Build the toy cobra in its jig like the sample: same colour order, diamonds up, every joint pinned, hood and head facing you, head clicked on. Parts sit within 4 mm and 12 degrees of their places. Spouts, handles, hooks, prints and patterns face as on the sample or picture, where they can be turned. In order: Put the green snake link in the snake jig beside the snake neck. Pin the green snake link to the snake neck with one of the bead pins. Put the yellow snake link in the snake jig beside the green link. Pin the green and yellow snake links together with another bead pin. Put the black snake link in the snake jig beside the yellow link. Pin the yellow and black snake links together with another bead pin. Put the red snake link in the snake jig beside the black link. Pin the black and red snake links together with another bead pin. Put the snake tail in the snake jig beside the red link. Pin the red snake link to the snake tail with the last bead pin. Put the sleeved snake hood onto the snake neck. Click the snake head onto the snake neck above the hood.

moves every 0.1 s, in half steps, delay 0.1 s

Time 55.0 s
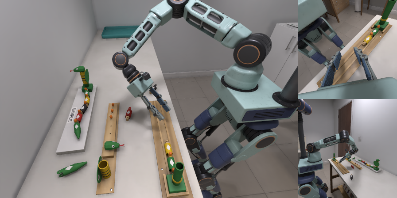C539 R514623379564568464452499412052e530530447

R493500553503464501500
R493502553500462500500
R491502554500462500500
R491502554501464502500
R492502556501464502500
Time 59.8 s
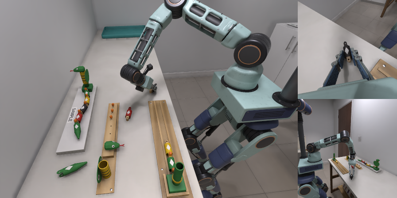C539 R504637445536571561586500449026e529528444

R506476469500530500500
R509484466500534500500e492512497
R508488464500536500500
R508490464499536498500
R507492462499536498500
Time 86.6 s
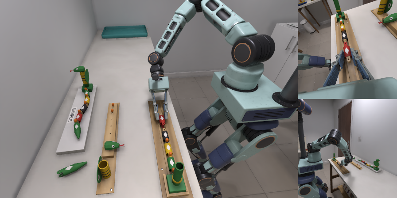C539 R514636385507564424400500491026e560528472

hold
hold
R500506500
R501512497502500499500
R501510493
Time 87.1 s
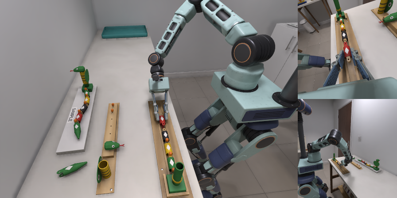C539 R514638384508565424400501490026e559529472

R502504488
R503502481
R502500475
R503500477
R503500486
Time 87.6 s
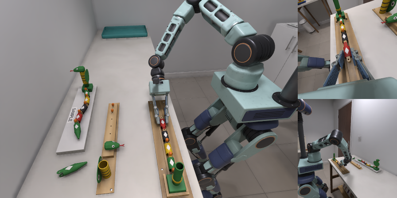C539 R514638380508565424400501490026e557529471

R501500493
hold
hold
hold
R500500500500500500516
hold
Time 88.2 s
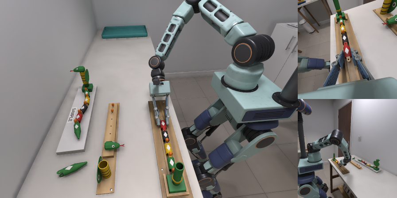C539 R515638378508565424400501490027e556529470

hold
hold
hold
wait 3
R500484500
R496468502e513478499
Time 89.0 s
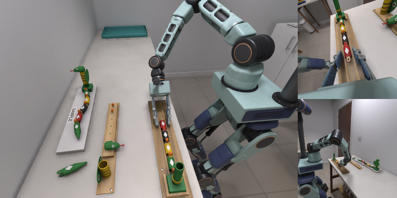C539 R515638378508565424400501490043e556528470

R479460507e511476495
R454460515500500500488e500482489
R427464523e484494487
R407474527e468510486
R397484529e459524485
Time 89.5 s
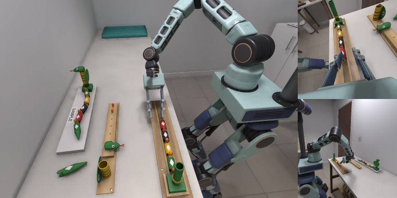C539 R505628382508565425400501491034e556524468

R398490531
R396496532
R398502531
R395506530
R398510531e444560472
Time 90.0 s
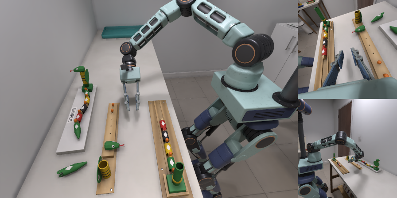C539 R477626391508565424401501490031e543532462

R407516527499502503500e450562471
R422522525e454562470
R443526518e461552471
R464528512e473542479
R483526505e487526490
